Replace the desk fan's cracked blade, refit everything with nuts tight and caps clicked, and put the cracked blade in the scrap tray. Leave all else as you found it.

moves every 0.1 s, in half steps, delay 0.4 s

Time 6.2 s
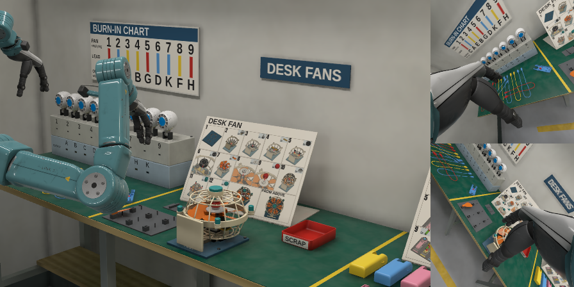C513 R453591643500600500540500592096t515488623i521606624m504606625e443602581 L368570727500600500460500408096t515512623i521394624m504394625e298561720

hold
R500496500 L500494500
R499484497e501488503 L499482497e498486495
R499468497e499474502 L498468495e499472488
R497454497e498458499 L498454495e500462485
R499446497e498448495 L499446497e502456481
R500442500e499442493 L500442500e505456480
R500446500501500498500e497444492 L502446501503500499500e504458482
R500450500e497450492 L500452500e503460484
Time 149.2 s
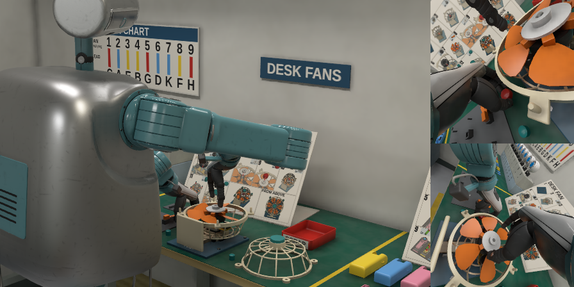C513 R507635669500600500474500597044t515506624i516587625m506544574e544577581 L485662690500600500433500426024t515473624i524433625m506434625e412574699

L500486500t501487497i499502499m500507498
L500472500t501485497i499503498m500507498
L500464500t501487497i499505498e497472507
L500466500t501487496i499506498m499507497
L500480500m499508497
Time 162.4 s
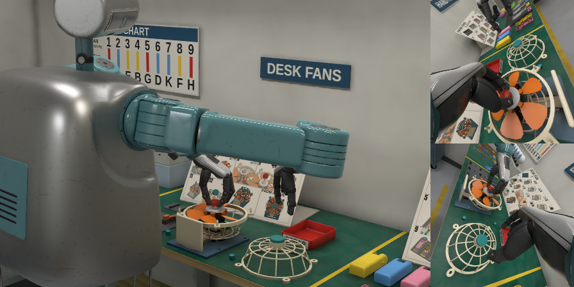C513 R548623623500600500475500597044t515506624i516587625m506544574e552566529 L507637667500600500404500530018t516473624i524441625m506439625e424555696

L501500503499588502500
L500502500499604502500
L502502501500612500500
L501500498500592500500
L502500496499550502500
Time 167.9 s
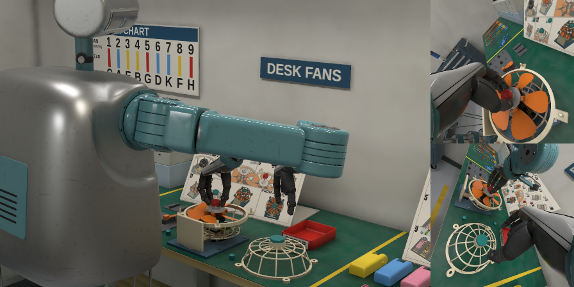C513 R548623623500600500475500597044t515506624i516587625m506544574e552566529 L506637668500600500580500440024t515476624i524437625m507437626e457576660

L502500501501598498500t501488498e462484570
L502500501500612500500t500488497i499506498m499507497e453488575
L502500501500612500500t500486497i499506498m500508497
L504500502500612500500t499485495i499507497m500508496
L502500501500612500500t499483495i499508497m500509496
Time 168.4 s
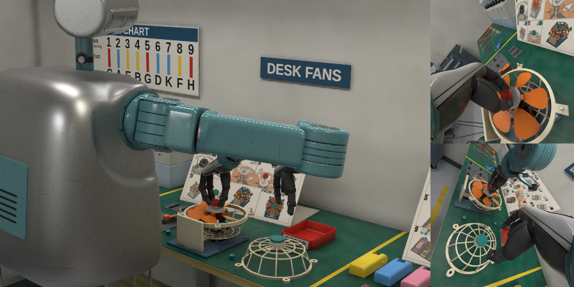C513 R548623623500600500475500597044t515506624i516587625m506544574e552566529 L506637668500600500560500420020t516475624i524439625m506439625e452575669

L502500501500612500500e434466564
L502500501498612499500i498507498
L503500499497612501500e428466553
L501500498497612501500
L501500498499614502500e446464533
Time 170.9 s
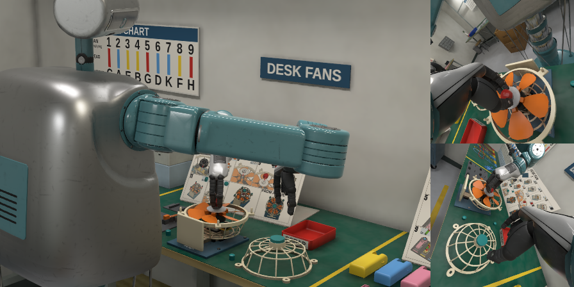C513 R548623623500600500475500597044t515506624i516587625m506544574e552566529 L507637667501600500501500600019t515474624i523440625m506439625e443576680

Lt498488497i499505499m500508497
Lt499496499i500502499m500503499
Lt500501500i500499500m500499500
Lt500501500i500499500m500499500
Lt500502500i500498500m500498500
Lt499502500i500498500m500498500
Lt499505500i500493500m500493500
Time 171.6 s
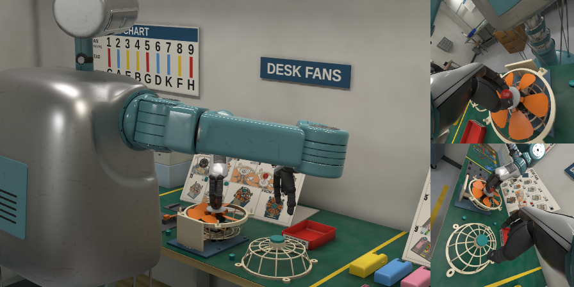C513 R548623623500600500475500597044t515506624i516587625m506544574e552566529 L507637667500600499501501600020t515474624i524439626m506439626e443576680

Lt499505500i500490500m500491500
Lt500503500i500493500
Lt500499500
L500500500500492500500
L502502501500454500500e452502542
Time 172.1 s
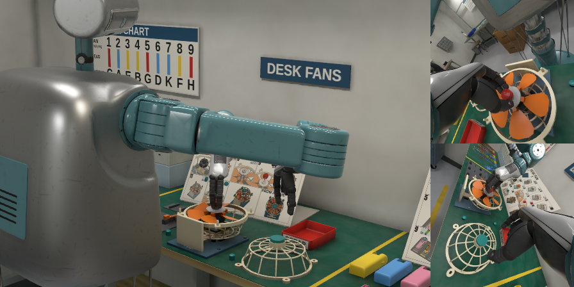C513 R548623623500600500475500597044t515506624i516587625m506544574e552566529 L507637667500600500501500600030t515479625i524433626m506433626e444576679

L501502503500412500500
L498500504500392500500
L499498502500390500500e411474561
L500498500499404497500
L500498500499420497500
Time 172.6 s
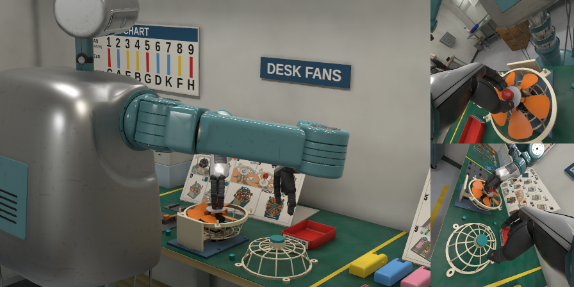C513 R549623623500600500475500597044t515506624i516587625m506544574e552566529 L508637667500600501480499598036t515479625i524428626m506428626e435576687

L498500499498428499500
L498500499498430499500e484480510
L498500499498430499500
L500500500498430499500
L502500501500420500500
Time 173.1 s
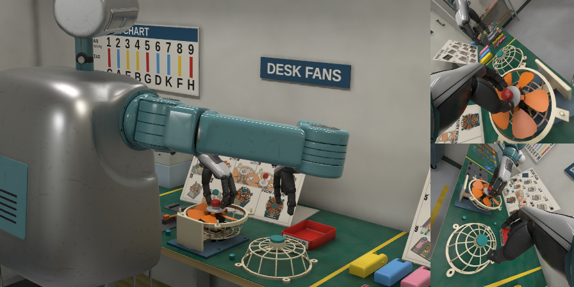C513 R548623623500600500475500597044t515506624i516587625m506544574e552566529 L507637668499600501413499549036t515479625i524428626m506428626e420568697

L501500503501404498500
L501498503501390498500
L501498503501386498500e559534461
L499500502502386501500
L497500501502386501500
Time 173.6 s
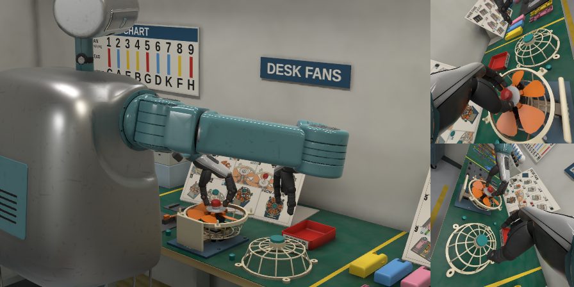C513 R548623623500600500475500597044t515506624i516587625m506544574e552566529 L507637668499600500400499493036t515479625i524428626m506428626e419570697

L496502498502386501500e577530432
L496502498501386503500e577516427
L497500497501386503500e575496426
L497502497501386503500e570484427
L497500497501386503500e563476428
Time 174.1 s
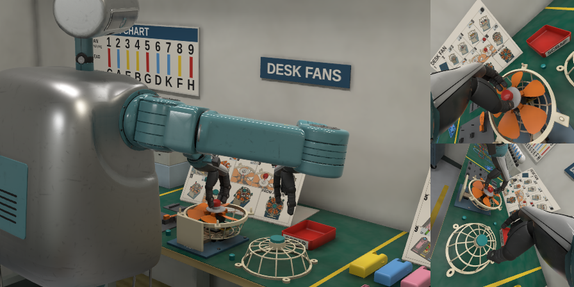C513 R548623623500600500475500597044t515506624i516587625m506544574e552566529 L507637669501600499461500408036t515479625i524428626m506428626e437581684

L497500497499386502500e558472425
L499498497500412500500
L501498498500456500500e521486468
L498500499500488500500
hold
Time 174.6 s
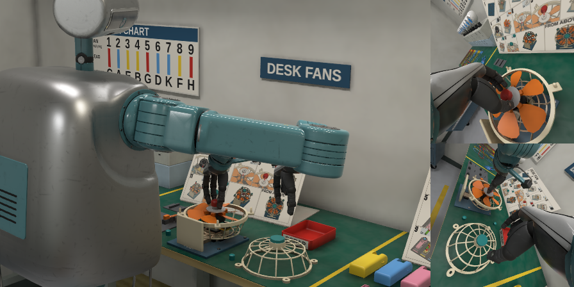C513 R548624623500600500475500597044t515506624i516587625m506544574e552566529 L506637668500600500559500419036t515479625i524428626m506428626e454578665

L499500502t500494500i500506500m500506500
hold
Lt500494500i500506500m500506500
Lt500500499i500506500m500506500
Lt500501500i500506500m500506500
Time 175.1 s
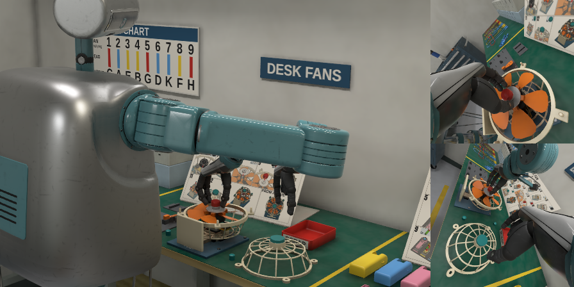C513 R548623623500600500475500597044t515506624i516587625m506544574e552566529 L506637668500600500581500441035t515479625i524428626m506428626e457576661

Li500506500m500506500
Li500502499m500502499
Lt501491498i499504498m500503498
Lt501484496i499506498m500506497
Lt502480494i498509497m499508496
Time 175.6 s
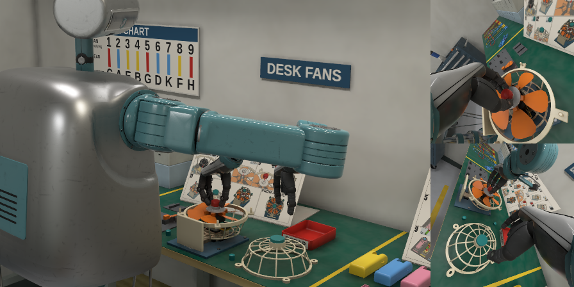C513 R548623623500600500475500597044t515506624i516587625m506544574e552566529 L506637668500600500580500441023t515476624i524437626m506438626e457576661

L502500501500524500500m499509496
L501500503500568500500i498510497
L501498503500600500500
L501500503500612500500
L502500501500612500500
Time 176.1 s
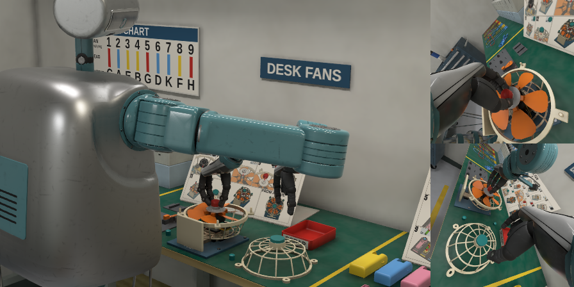C513 R548623623500600500475500597044t515506624i516587625m506544574e552566529 L506637668500600500577500436019t515473624i524438625m506439625e456576662

L504498502498612499500
L504498502498612499500
L502500501498612499500
L503500499500612500500e427470559
L503500499500612500500
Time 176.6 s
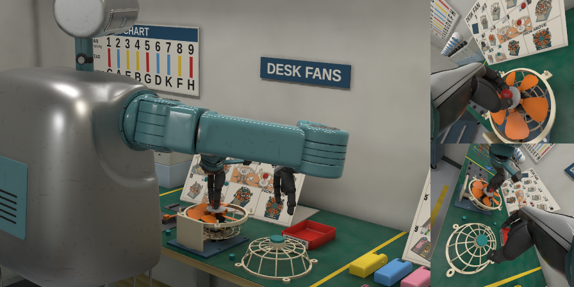C513 R548623623500600500475500597044t515506624i516587625m506544574e552566529 L506637669500600500491500400019t515473624i524439625m506440625e444572681

L503500499497612501500e435468541
L503500499497614501500
L503500499498600499500t500482495e470458517
L501500498498574499500
L501500498497556501500
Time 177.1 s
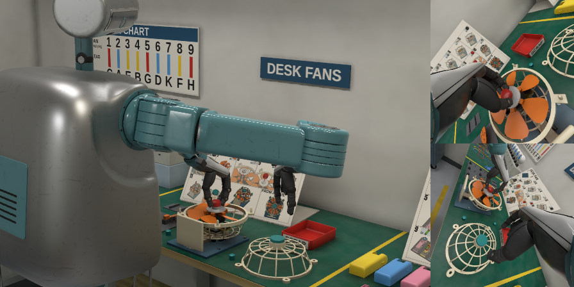C513 R548623623500600500475500597044t515506624i516587625m506544574e552566529 L507637668499600501410500456018t516473624i524439626m505440625e427564695

L502500501497550501500
L502500501500550500500
L502500501501552498500e494538504
L503500499500554500500e485574504
L500500500500556500500e492584499
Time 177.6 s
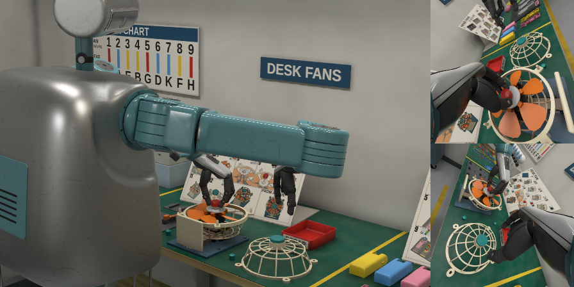C513 R548623623500600500475500597044t515506624i516587625m506544574e552566529 L507637668499600500402499518018t515473624i524439626m505440625e423556697

L500500500500562500500i498510497m501507498e508578486
L500500500502580501500e534572469
L500500500502600501500
L498500499500612500500
L498500499500608500500
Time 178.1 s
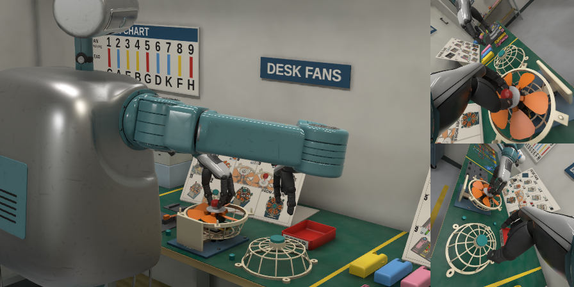C513 R548623623500600500475500597044t515506624i516587625m506544574e552566529 L507637668500600500425500566018t515473624i524439626m506440625e423570696

L498500499501570503500
L498500499501528503500
hold
L500500500
Lt500488497i498508497m500505498
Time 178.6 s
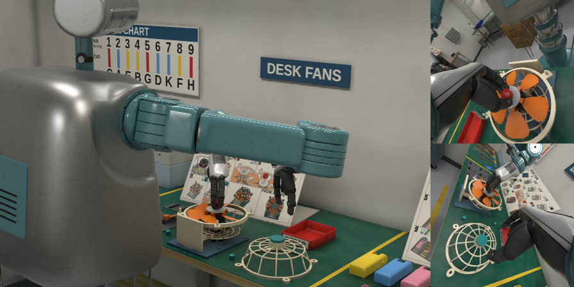C513 R548623623500600500475500597044t515506624i516587625m506544574e552566529 L507637667501600499498501600019t515473624i524438626m507439626e442576680

hold
Lt500494499i499504499m500503499
Lt500499500i500500501m500501500
Lt500501500i500499500m500499500
Li500498500m500498500
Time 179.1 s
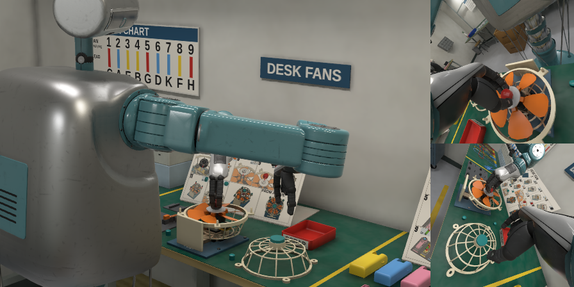C513 R548623623500600500475500597044t515506624i516587625m506544574e552566529 L507637667500600499501501600020t515474624i524438626m507439626e444576679

Lt500501499i500498499m500498499
Lt500502500i500497500m500497500
Lt500507500i499490500m500489500
Lt500506501i499492500m500489500
Lt500502500m500494499
Lt500498500i500499500m500499500
L500500500500476500500m500501500
L502500501502432501500i500501500e428502562
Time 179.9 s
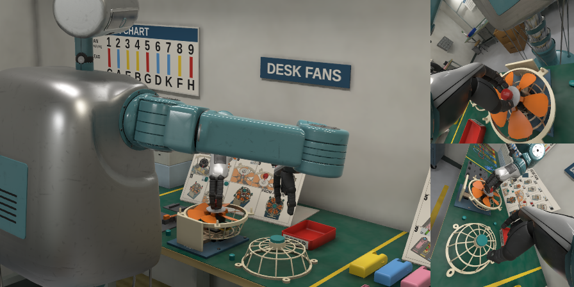C513 R548623623500600500475500597044t515506624i516587625m506544574e552566529 L507637667500600500501500600036t515480624i524429626m507429626e444576679

L500500504502400501500
L498500504499388497500e400484571
L500498500499396497500
L500498500499412497500e452456533
L500498500498426499500
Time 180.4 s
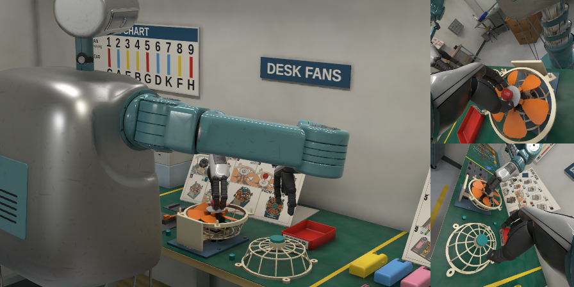C513 R548623623500600500475500597044t515506624i516587625m506544574e552566529 L507637668499600501461498592035t515478624i524428626m507428625e432576689

L499500502498432499500e481474513
L498500499498432499500
L500500500498428499500e488512503
L500498500498426499500
L501500503500412500500
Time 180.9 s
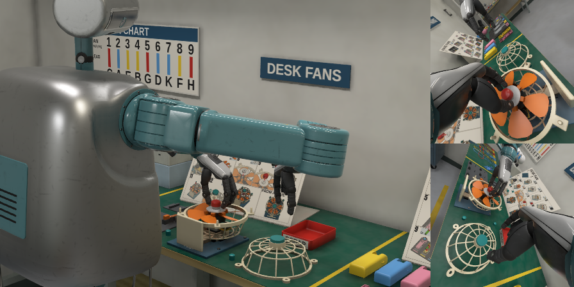C513 R548623623500600500475500597044t515506624i516587625m506544574e552566529 L507637668499600501408499538035t515478624i524428626m507428625e420568697

L501500503503396499500
L501500503501386498500e552534467
L499498502501386498500
L499498502502386501500
L498502499502386501500e580530435
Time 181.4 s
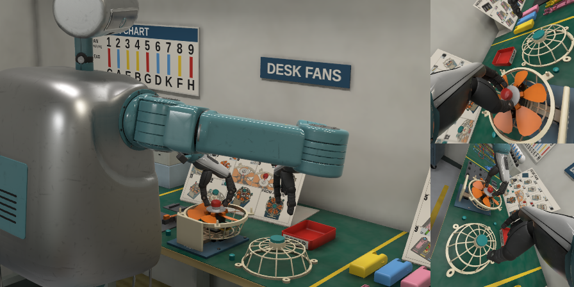C513 R548623623500600500475500597044t515506624i516587625m506544574e552566529 L507637668499600499403499475035t515478624i524428626m507428625e419572697

L498502499501386503500
L496502498501386503500e576504429
L495502496501386503500e572488427
L499498497501386503500e569478426
L499500497499386502500e562474427
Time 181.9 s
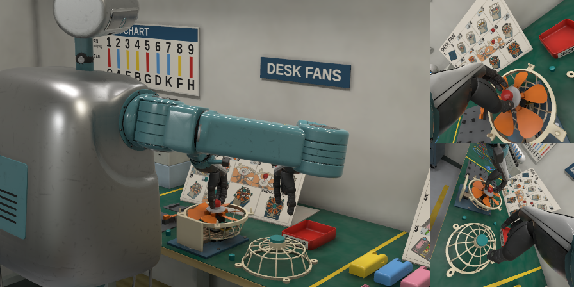C513 R548624623500600500475500597044t515506624i516587625m506544574e552566529 L507637669501600499471500404035t515478624i524428626m507428625e435581685

L499498497500394500500e554472430
L499498497502434501500
L498498499502474501500
L498500499500496500500
Lt500497500i500504500m500503500
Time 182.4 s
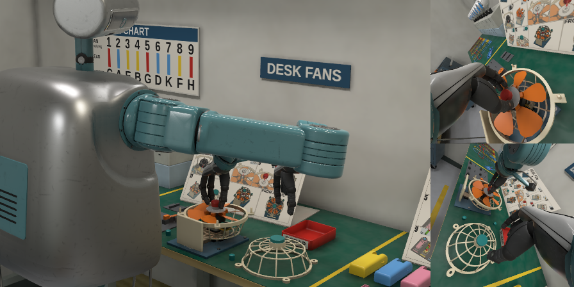C513 R548624623500600500475500597044t515506624i516587625m506544574e552566529 L506637668500600499573499432035t515478624i524428626m507428625e455577663

Lt500495500i500507500m500505500
Lm500505500
Lt500495500i500507500m500505500
Lt500501500i500507500m500505500
Li500507500m500505500
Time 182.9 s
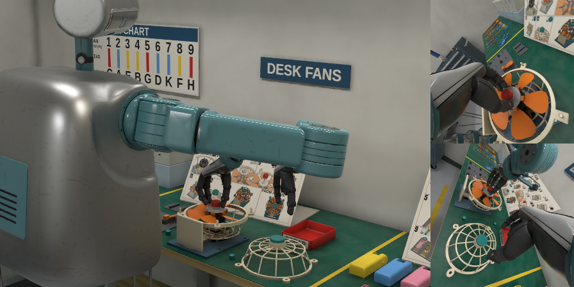C513 R548623623500600500475500597044t515506624i516587625m506544574e552566529 L506637668500600500581500441030t515476624i524432626m507430625e457576660

L499502502500508500500i500502499m500505500
L501502503500544500500m500505500
L504500502500586500500m500505500e468486562
L502500501500606500500t500495499i499505499m500502499
L502500501500610500500t501488497i499507498m499505497
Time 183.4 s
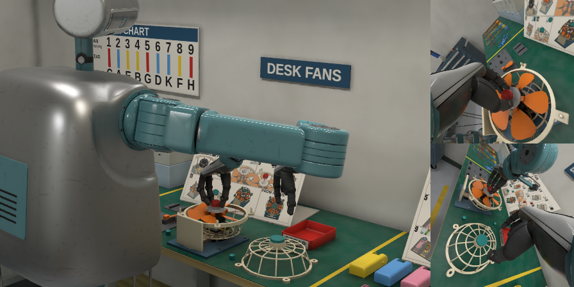C513 R548623623500600500475500597044t515506624i516587625m506544574e552566529 L506637668500600500579500439023t515477625i524438626m507438625e456576661

L502500501498610499500t501481495i498510497m499507496
L502500501498610499500t501480495i498510497m499508496
L502500501500610500500
L503500499500610500500m500506497
L503500499499610502500i499511496
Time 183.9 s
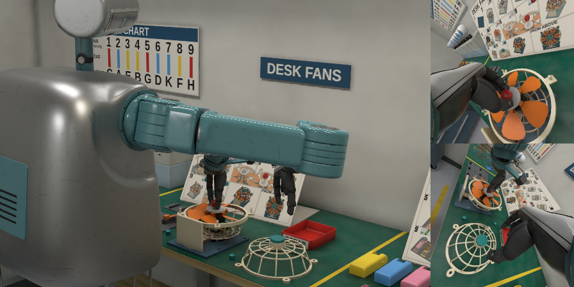C513 R548623623500600500475500597044t515506624i516587625m506544574e552566529 L507637669500600500503500400020t515475624i524440625m506440625e446572678

L502500501497612501500e430474548
L501500498498612499500
L501500498498606499500e455462526
L501500498498586499500
L500500500498566499500
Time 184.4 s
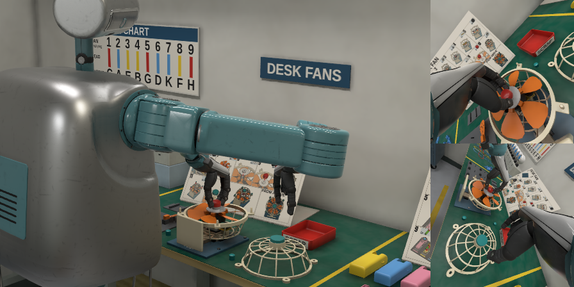C513 R548623623500600500475500597044t515506624i516587625m506544574e552566529 L507637668499600500417500444019t515474624i525440625m506441625e429566694

L500500500497554501500
L502500501499552502500
L502500501500550500500e505508498
L502500501501550498500e487548505
L502500501500552500500e486572502
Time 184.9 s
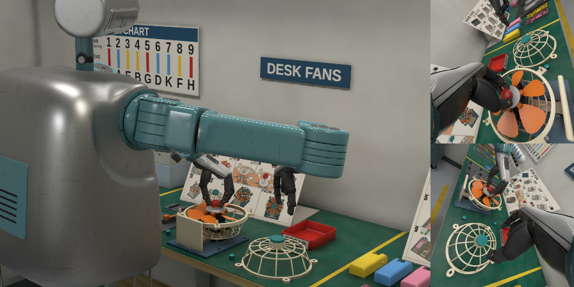C513 R548623623500600500475500597044t515506624i516587625m506544574e552566529 L507637668500600500401500515018t514474624i525440625m506440625e423557697

L502500501500554500500e498572495
L500500500500542500500
L500500500501522498500e502526495
hold
hold
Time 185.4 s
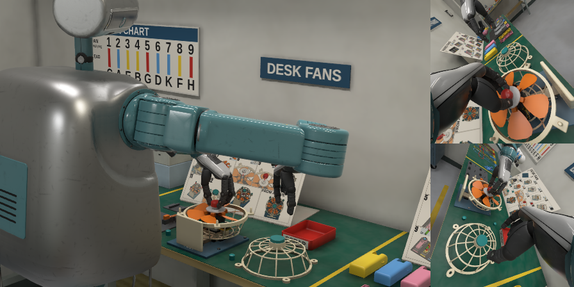C513 R548623623500600500475500597044t515506624i516587625m506544574e552566529 L507637668500600500418500557018t515474624i525440625m506440625e422567696

hold
Lt501486496i497509497m500504498
Lt500495499i499503499m500501499
Lt500501500i500499500m500499500
Lt500501500i501499500m500499500
Lt500502500i500498500m500498500
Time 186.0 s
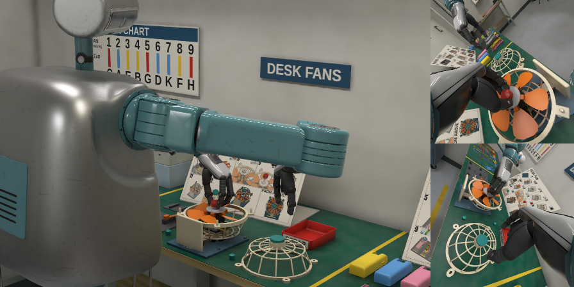C513 R548623623500600500475500597044t515506624i516587625m506544574e552566529 L507637668500600500424500565021t515475624i525439626m506439625e423571696

Lt500502500i500498500m500498500
L500500500t500505500i500493500m500493500
Li499491500m500491501
Lt500502500
Lt500499500
Lt500494500i499505500m500503500
Lt500493500m500506500
Lt500494500i500506500
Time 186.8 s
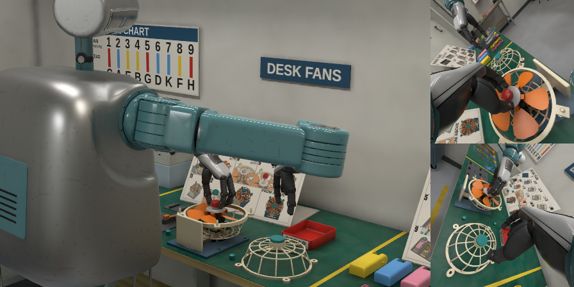C513 R548623623500600500475500597044t515506624i516587625m506544574e552566529 L507637668500600500424500565035t515480624i524429626m506430625e423571696

Lt500498500i500506500m500506500
Lt501500500i500506500m500506500
Li500506500m500506500
Li500502500m500506500
Lt500498499i500503499m500501499
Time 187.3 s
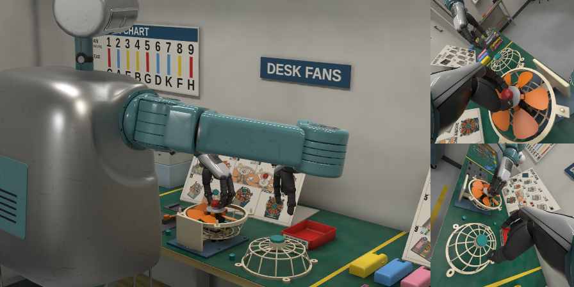C513 R548623623500600500475500597044t515506624i516587625m506544574e552566529 L507637668500600500424500565024t515475625i524435626m506436626e423571696

Lt501487497i499507497m500504497
Lt502478494i498511496m499508495
L500500500500504500500t502478494i498511496m499509496
L500500500500530500500i498511496
L498500499500560500500
L498498499500574500500i498512496
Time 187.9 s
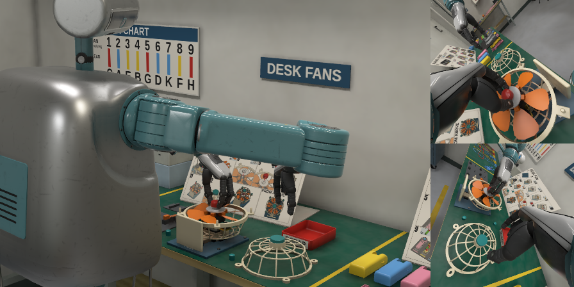C513 R548623623500600500475500597044t515506624i516587625m506544574e552566529 L507637668500600500424500565020t515475624i524439626m506440625e423571696

L499498497500578500500t503478493i497514496m500510496
L499500497502578501500t503475492i497515495m500511495
L498500499502572501500t503472490i497516494m500512494
L498500499502546501500
L498498499502518501500t502475491i497514494m500510495
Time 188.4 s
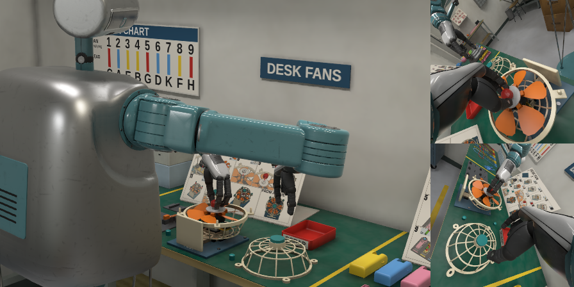C513 R548623623500600500475500597044t515506624i516587625m506544574e552566529 L507637668500600500457501590018t515473624i524439626m506441625e432576689

Lt502478493i497512495m499508496
hold
L500498500500500500500t503476492i498514495m499509496
Lt503473491i498515495m500511495
Lt503480494i498512496m500508497
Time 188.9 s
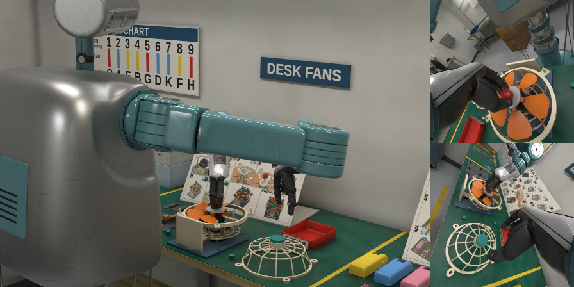C513 R548623623500600500475500597044t515506624i516587625m506544574e552566529 L507637667500600500497500600017t515473624i524440625m507442625e442576681

Lt501490497i499506498m500504498
Lt499500500i499500500m499500500
Lt500501500i500499500m500499500
Lt500501500i500498500m500498500
Lt500501500i500498500m500498500
Lt500502500i500497500m500497500
Lt500507500i500491500m500490500
Lt501505500
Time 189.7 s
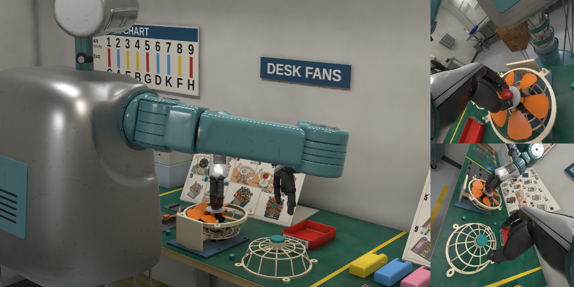C513 R548623623500600500475500597044t515506624i516587625m506544574e552566529 L507637667500600500497500600023t514476624i524437626m506439625e442576681

Lt501502500m501492500
Lt501498500
L500502500500480500500e479494521
L502502501500442500500
L500500504500414500500t500499500
L500500504500404500500
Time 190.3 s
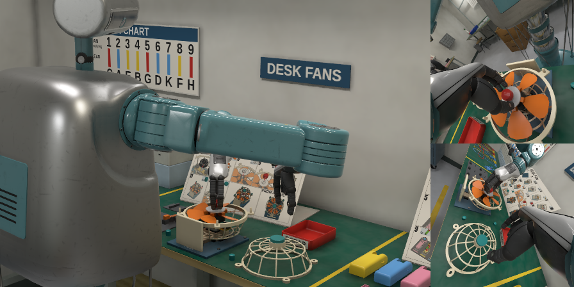C513 R548623623500600500475500597044t515506624i516587625m506544574e552566529 L507637667500600500497500600037t515480624i524428626m506428625e442576681

L501500503500408500500e428474547
L502500501499416497500
L500498500499422497500e471442524
L500498500498430499500
L498498499498436499500e495456506
